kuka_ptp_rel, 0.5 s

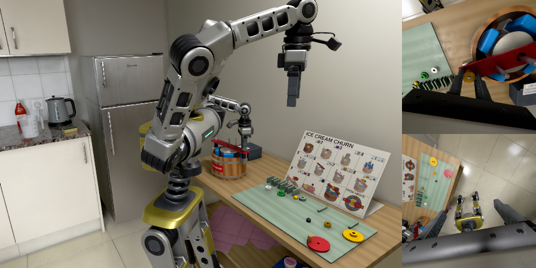R joints 158 11 -130 65 -25 106 -141, 391 -100 575, 0 0 -100, 0 -100 0, 110. L joints 76 138 -91 127 -88 75 -165, 118 510 188, 0 0 -100, -44 90 0, 25. Torso joints 465. Base. Camera 442 -870 712, -36 88 -30, 93 37 -2

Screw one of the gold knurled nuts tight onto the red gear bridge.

L: PTP_REL {A1 -0.10, A2 0.01, A3 -0.01, A4 -0.04, A5 0.06, A6 -0.12, A7 -3.20}
L: GRIP(39.4)
